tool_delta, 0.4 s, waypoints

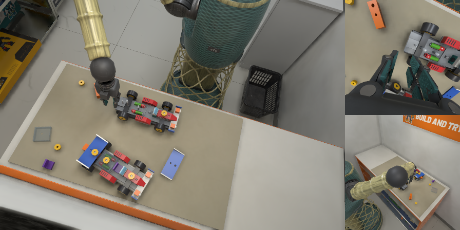R -165 936 477, 0 100 0, 98 0 -22, 32. Base. Camera 1083, 10 91 41, 99 -11 0

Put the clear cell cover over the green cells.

R443418501501500491554 B500500500
